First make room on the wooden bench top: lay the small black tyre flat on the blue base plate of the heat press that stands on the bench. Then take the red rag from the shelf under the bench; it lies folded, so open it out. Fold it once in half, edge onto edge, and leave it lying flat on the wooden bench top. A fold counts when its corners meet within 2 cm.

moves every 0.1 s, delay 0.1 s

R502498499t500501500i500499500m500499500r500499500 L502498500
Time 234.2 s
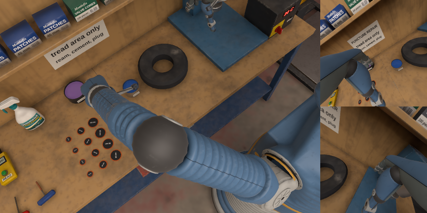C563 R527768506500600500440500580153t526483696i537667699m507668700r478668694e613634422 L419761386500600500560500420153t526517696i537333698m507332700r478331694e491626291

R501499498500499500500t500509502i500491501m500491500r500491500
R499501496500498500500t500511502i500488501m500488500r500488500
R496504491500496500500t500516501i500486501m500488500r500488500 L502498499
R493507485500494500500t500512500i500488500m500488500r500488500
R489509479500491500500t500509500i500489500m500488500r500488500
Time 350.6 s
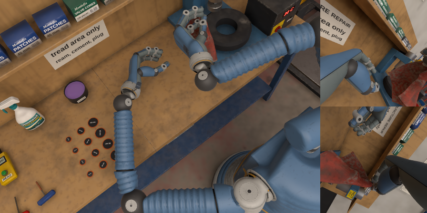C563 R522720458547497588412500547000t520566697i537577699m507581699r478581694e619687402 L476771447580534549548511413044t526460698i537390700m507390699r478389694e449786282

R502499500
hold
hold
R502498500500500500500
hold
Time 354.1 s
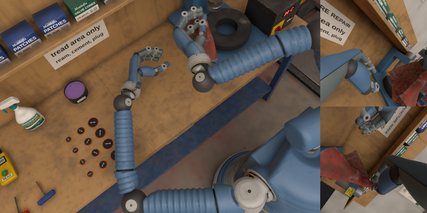C563 R522720458548493587413504548000t520566697i537577699m507581699r478581694e619687402 L476771447580534549548511413044t526460698i537390700m507390699r478389694e449786282

hold
hold
hold
hold
hold
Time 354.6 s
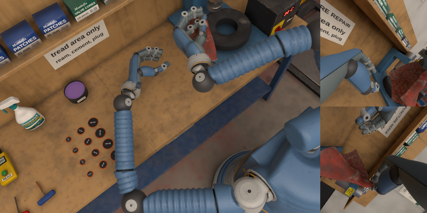C563 R522720458548493587413504548000t520566697i537577699m507581699r478581694e619687402 L476771447580534549548511413044t526460698i537390700m507390699r478389694e449786282

hold
hold
hold
hold
hold
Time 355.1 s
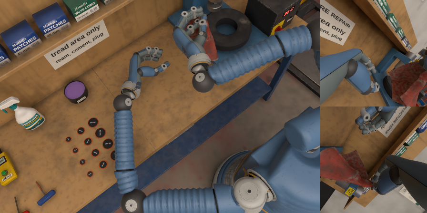C563 R522720458548493587413504548000t520566697i537577699m507581699r478581694e619687402 L476771447580534549548511413044t526460698i537390700m507390699r478389694e449786282

hold
hold
hold
hold
L504498500499502499500t500501500i500499500m500499500r500499500
L507498499498504498500r500498500
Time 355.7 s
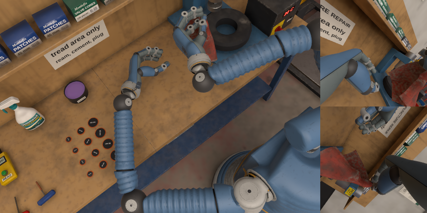C563 R522720458548493587413504548000t520566697i537577699m507581699r478581694e619687402 L476771447580534549548511413044t526460698i537390700m507390699r478389694e449786282

L513499498496507496500
L518499497494509495500t500501500i500499500m500499500
L524500497492513493500e500505528
L529499498491516491500e501508534
L532499501490517490500e502508541
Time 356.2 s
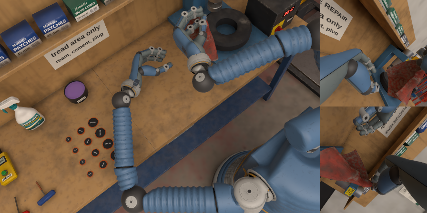C563 R522720458548493587413504548000t520566697i537577699m507581699r478581694e619687402 L481771445587532539540503408047t526461698i537389700m507388699r478387694e449786286

L533498504489518489500
L534497508489518490500
L534497511489518490500
L531496513490516491500
L527496512492514492500
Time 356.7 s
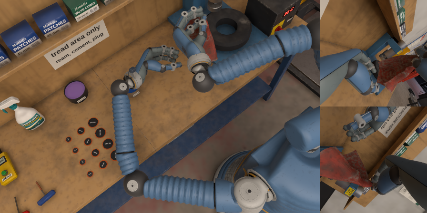C563 R522721458548493587412504548000t520566697i537577699m507581699r478581694e618687402 L496771446597520509513482402047t526462698i537388700m507388699r478387694e451787308

L521496509494511494500
L515497506496507496500
R502498499 L509498504
L505498502
L503498500500500500500
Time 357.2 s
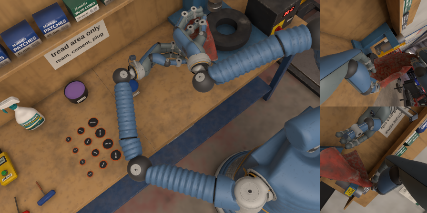C563 R522720458548493587413504548000t520566697i537577699m507581699r478581694e618687402 L502770448599513495498475403047t526462698i537388700m507388699r478387694e453786317

hold
hold
hold
hold
hold
L501499499
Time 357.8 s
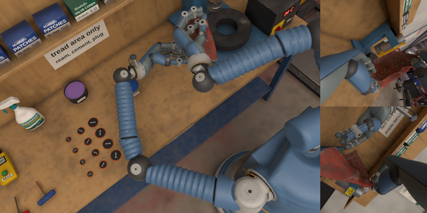C563 R522720458548493587413504548000t520566697i537577699m507581699r478581694e618687402 L503770448599513495498475403047t526462698i537388700m507388699r478387694e453786317

hold
hold
hold
hold
hold
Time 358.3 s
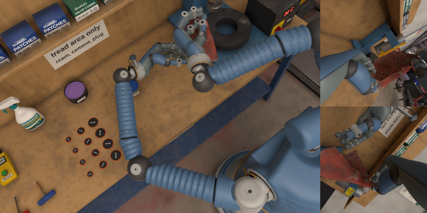C563 R522720458548493587413504548000t520566697i537577699m507581699r478581694e618687402 L502770448599513495498475403047t526462698i537388700m507388699r478387694e453786317

hold
hold
L504498499
L508498498e501505505
L514497497e501507502
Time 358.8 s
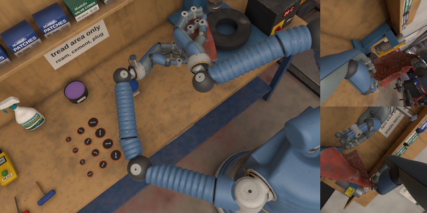C563 R522720458548493587413504548000t520566697i537577699m507581699r478581694e618687402 L503770448599513495498475403047t526462698i537388700m507388699r478387694e453786317

L519497496
L525496494
L529496493
L529497493
L526496493
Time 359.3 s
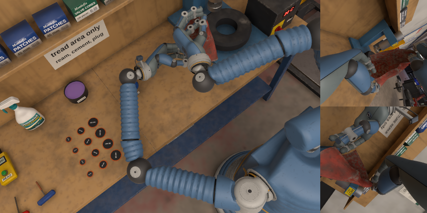C563 R522720458548493587413504548000t520566697i537577699m507581699r478581694e618686402 L511769446599513495498475403047t526462698i537388700m507388699r478387694e453787315

L520497495
L515497496
hold
hold
hold
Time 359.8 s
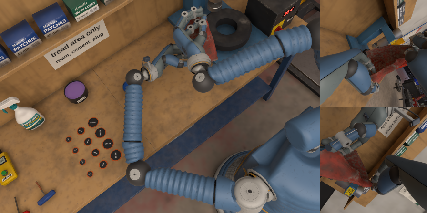C563 R522720458548493587413504548000t520566697i537577699m507581699r478581694e618687402 L517768444599513495499475403047t526462698i537388700m507388699r478387694e452787312

Lt500494500i500505500m500504500r500505500
Li500506500
Lt500494500i500506500m500505500r500505500
Lt500495500i500506500m500505500r500505500
Lt500495500i500506500m500505500r500505500
Lt500495500i500506500m500505500r500505500
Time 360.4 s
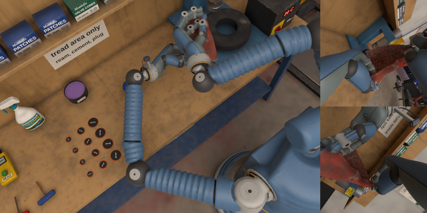C563 R522720458548493587413504548000t520566697i537577699m507581699r478581694e618687402 L517768444599513495498475403032t527454698i537396700m507395699r478394694e452787312

Lt500495500i500506500m500505500r500505500
Lt500495500i500506500m500505500r500505500
Lt500495500i500506500m500505500r500505500
Lt500495500i500506500m500505500r500505500
Lt500495500i500506500m500505500r500505500
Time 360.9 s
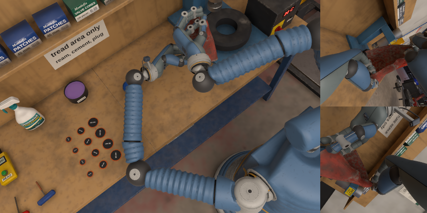C563 R522720458548493587413504548000t520566697i537577699m507581699r478581694e618687402 L517768444599513495498475403016t527446698i537406700m507402699r478402694e452787312

Lt500495500i500507500m500505500r500506500
Lt500495499i500507499m500505500r500506500
Lt499495499i500506499m500505500r500506500
Lt499495500i500506500m500505500r500506500
Li500505500m500505500r500506500
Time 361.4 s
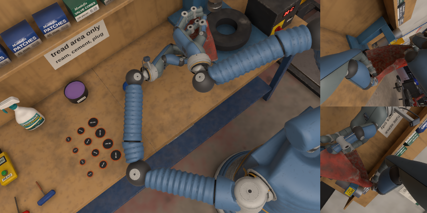C563 R522720458548493587413504548000t520566697i537577699m507581699r478581694e618687402 L517768444599513495498475403001t526439698i537415700m507411700r478412694e452787312

Lt500495500m500505500r500506500
Lt500497499m500505500r500505500
Lm500505500
Lt501492498i500506498m500501499
Lt502482495i499511496m500503498
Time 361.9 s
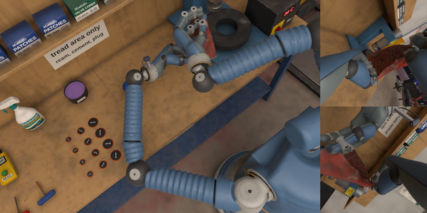C563 R522720458548493587413504548000t520566697i537577699m507581699r478581694e618687402 L517768444599513495498475403000t526440699i537416701m507416700r478419694e452787312

Lt503473491i499516494m500505496
Lt503471490i499518493m500507496
hold
hold
hold
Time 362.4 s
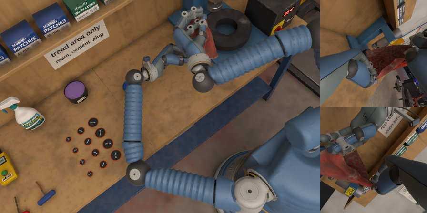C563 R522720458548493587413504548000t520566697i537577699m507581699r478581694e618687402 L517768444599513495498475403000t526437699i538416701m507416699r478419694e452787312

hold
hold
hold
hold
hold
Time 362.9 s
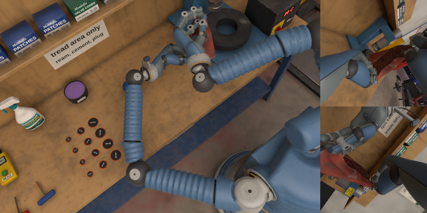C563 R522720458548493587413504548000t520566697i537577699m507581699r478581694e618687402 L517768444599513495498475403000t526437699i538416701m507416699r478419694e452787312

hold
hold
hold
hold
hold
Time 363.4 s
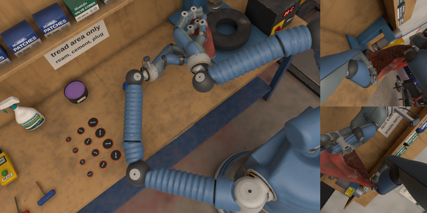C563 R522720458548493587413504548000t520566697i537577699m507581699r478581694e618687402 L517768444599513495498475403000t526437699i538416701m507416699r478419694e452787312

hold
hold
hold
hold
hold
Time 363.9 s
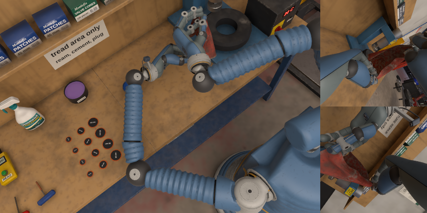C563 R522720458548493587413504548000t520566697i537577699m507581699r478581694e618687402 L517768444599513495498475403000t526437699i538416701m507416699r478419694e452787312

hold
hold
R503499499499500501500 L501497498500500502500
R504500498498500503500 L499496495500499504500
R505502496495500506500 L497493491501497507500
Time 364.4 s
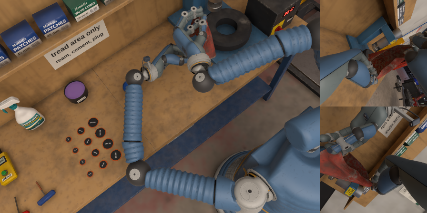C563 R522721458548494587413503548000t520566697i537577699m507581699r478581694e618687402 L517768444599514495499475403000t526437699i538416701m507416699r478419694e452787312

R506503494492500510500 L495490487502495510500
R508505491489500513500e505504516 L493487482503493513500e495484475
R509506490487499516500 L491485479504492516500
R511508490486499518500 L490484477504491518500
R511508491485499518500 L490483477504491519500
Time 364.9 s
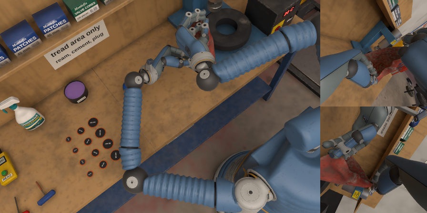C563 R524725455546516587412494547000t520565697i537577699m507581699r478581694e623686407 L513765438595532505512480403000t526437698i538416701m507416699r478419694e450779301

R512508491485500518500 L490483477504491519500
R511508491484500518500 L490484477504491518500
R511508491485500518500 L490484477504491518500i498518493e500483468
R512508491485500519500 L490485476504491518500
R512508491485500519500 L491485476504492518500
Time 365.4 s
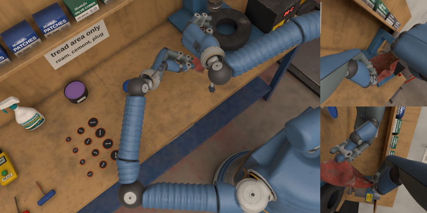C563 R528730451537544582415481549000t520565697i537577699m507580698r478581694e632684416 L508761430582554520530491405000t526437698i538416701m507416699r478419694e449769286

R513509491485500518500e520507527 L492485476504492519500
R513509491484500518500 L492486477504492518500
R513509492484500518500 L492486477504492518500
R513509492484500518500 L492485477504492518500
R513510492485500518500 L493485477504492518500
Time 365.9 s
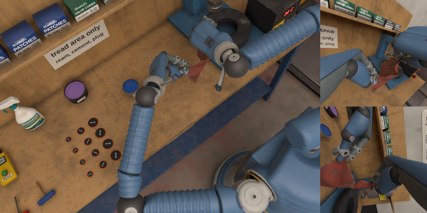C563 R531735447523566571420471553000t520565697i537576698m507580698r478581694e641685424 L503757422564569533541505409000t526437699i538416701m507416699r478419694e450764276

R513510492485500518500 L493485477503491518500
R513510492485500518500 L493487477503491518500
R513511492484500518500 L493486478503491518500
R514511493484500517500 L493487478503492519500
R514512493484499517500 L493487478503492518500
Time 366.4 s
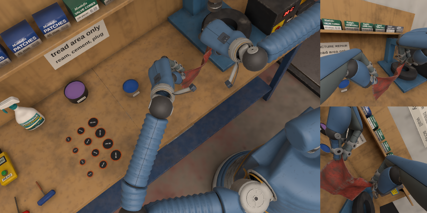C563 R534742442500584554429462559000t520564698i537576698m507580698r478581694e656689438 L497752412537581546550524417000t526437699i538416701m507417699r478419694e453758264

R514511493485499517500 L493488478503492518500
R513511493486499516500e524519529 L494489480503493516500
R511509494488500514500e519518526 L495490483502494514500
R508507496491500510500 L497493487501495511500
R506504497494500507500 L498495491501497507500
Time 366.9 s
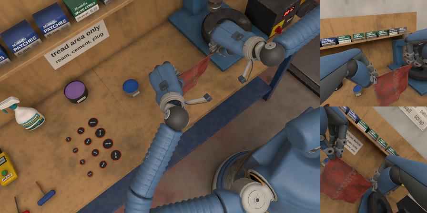C563 R537746439480590539437458565000t520564698i537576698m507580698r478581694e666695447 L493748406515584552552538423000t526437699i538416701m507417698r478419694e455756259

R505503499496500503500 L499497494500498504500
hold
L499498498
hold
hold
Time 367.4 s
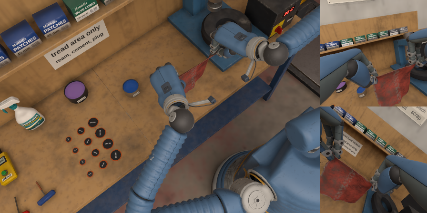C563 R538748437476591535439458567000t520564698i537576698m507580698r478581694e669697450 L492748404510584553552542425000t526437699i538416701m507417698r478419694e455755258

hold
hold
hold
hold
hold
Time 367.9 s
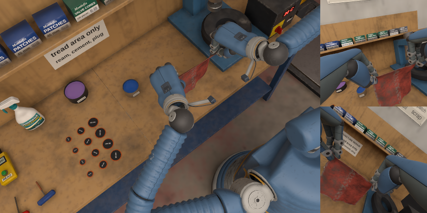C563 R538748437476591535439458567000t520564698i537576698m507580698r478581694e669697450 L492748404510584553552541425000t526437699i538416701m507417698r478419694e455755258

hold
hold
hold
hold
hold
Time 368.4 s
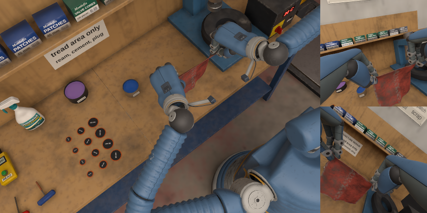C563 R538748437476591535439458567000t520564698i537576698m507580698r478581694e669697450 L492748404510584553552541425000t526437699i538416701m507417698r478419694e455755258

hold
hold
hold
hold
hold
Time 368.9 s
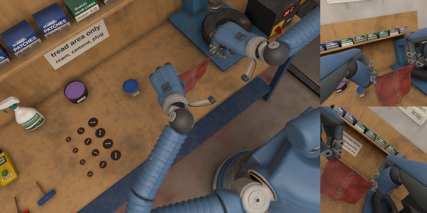C563 R538748437476591535439458567000t520564698i537576698m507580698r478581694e669697450 L492748404510584553552541425000t526437699i538416701m507417698r478419694e455755258

hold
hold
hold
hold
hold
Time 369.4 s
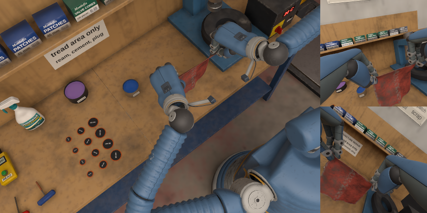C563 R538748437476591535439458567000t520564698i537576698m507580698r478581694e669697450 L492748404510584553552541425000t526437699i538416701m507417698r478419694e455755258

L500499499
R504502500 L501502497
R505507497 L503507496
R506515495 L505515495e499512495
R505522495 L505522496e500512493
R502530499 L503529500e499515493
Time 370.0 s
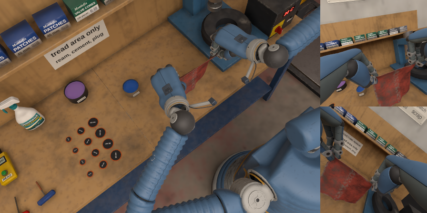C563 R538750436476591535439458567000t520564698i537576698m507580698r478581694e668697450 L493751403510584553552541425000t526437699i538416701m507417698r478419694e455756257

R498535504 L499534505e499515494
R492537512 L493536512499501500500
R487536518499501499500 L488537518
R483533525 L483534525499502500500
R480531530498501499500 L479532529
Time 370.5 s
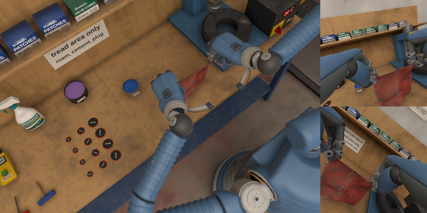C563 R535766440477591534439459568000t520564698i537576698m507580698r478581694e663702454 L490766408510584553551541424000t526437699i538416701m507417698r478419694e454762255

R478530533e482523518 L477531532499502500500
R476529535498501500500e482525518 L476530533
R475528535499501500500e481526518 L475530534500502501500
R475528535499501500500 L475529534500502501500
R476529535499501500500 L475529534500502501500
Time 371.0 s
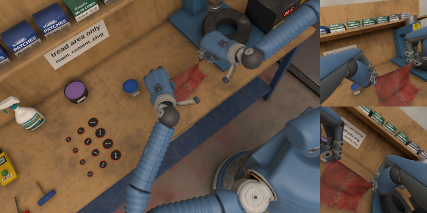C563 R526777453479592532440462570000t520564698i537576698m507580698r478581694e658709459 L481777420511585551548540422000t526437699i538416701m507417698r478419694e453765260

R476529535498501500500 L475529534e494512525
R476530535 L475530534500502501500e494513526
R476530535498501501500 L475531534e494515525
R476530535499501501500 L475531533500502501500e495513526
R476529535498502501500 L476531533500502501500e495514525
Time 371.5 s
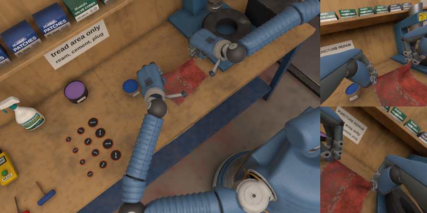C563 R514791468480594529440465572000t520564698i537576698m507580698r478581694e650719465 L470791435512586549545539420000t526437699i538416701m507417698r478419694e450769271

R476530534498502500500 L476532533500502501500
R476529534 L476530533501502501500
R477527533499501500500 L476529532
R478526532499501501500 L477527531501501501500
R479521531e481525506 L479522530
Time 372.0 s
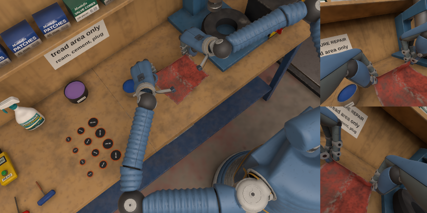C563 R505803481482595525441469575000t520564698i537576698m507580698r478581694e643728467 L460803448514587548542539418000t526437698i538416701m507417698r478419694e449773281

R480517529e482524505 L479518528
R481513528e482522504 L481514527
R482511527e482520502 L481512526
R484509525e483518501 L483509524
R486507521 L485508520
